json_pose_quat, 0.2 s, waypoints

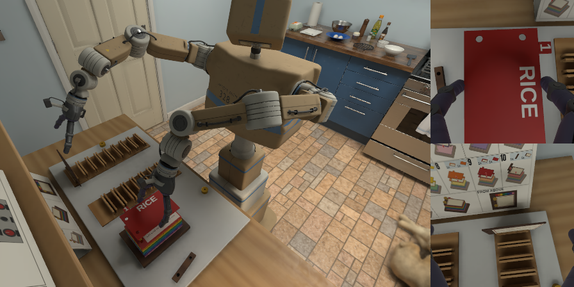R 671 -344 226, 62 -4 -79, -15 -99 -7, 126, tips 0 -92 134, 0 91 135. L 587 80 150, 49 -3 -87, 0 -100 3, 98, tips 0 58 146, 0 -56 147. Base. Camera 743 478 786, -55 -50 -67, -70 72 4
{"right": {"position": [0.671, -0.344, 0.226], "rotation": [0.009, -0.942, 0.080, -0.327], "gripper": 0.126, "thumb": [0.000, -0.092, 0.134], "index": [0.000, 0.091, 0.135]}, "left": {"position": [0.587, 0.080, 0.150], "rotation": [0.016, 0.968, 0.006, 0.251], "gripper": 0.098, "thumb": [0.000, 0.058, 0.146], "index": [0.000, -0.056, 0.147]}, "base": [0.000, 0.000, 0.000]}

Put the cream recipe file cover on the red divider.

{"right": {"position": [0.693, -0.364, 0.191], "rotation": [0.002, -0.936, 0.017, -0.351], "index": [0.000, 0.091, 0.136]}, "left": {"position": [0.588, 0.082, 0.137], "rotation": [0.002, 0.969, 0.002, 0.248], "gripper": 0.083, "thumb": [0.000, 0.052, 0.147], "index": [0.000, -0.048, 0.148]}}
